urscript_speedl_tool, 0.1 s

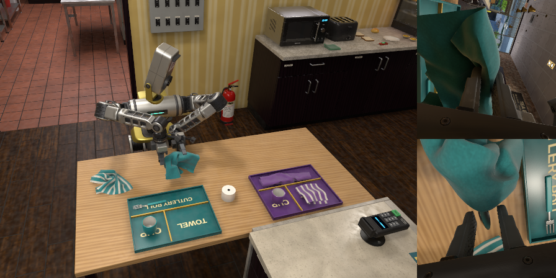R -189 1024 1232, 0 100 0, 30 0 -95, 29. L -78 1027 1283, 30 3 -95, 1 -100 -3, 15. Base. Camera 1178, 2 58 81, 100 -4 0

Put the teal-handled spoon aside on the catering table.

speedl(in_tool([0.000, 0.000, 0.000, 0.00, 0.00, 0.00]), a=5) # right
rq_move(207) # right
speedl(in_tool([0.000, 0.000, 0.000, 0.00, 0.00, 0.00]), a=5) # left
rq_move(233) # left
set_base([0.000, 0.000, 0.00])
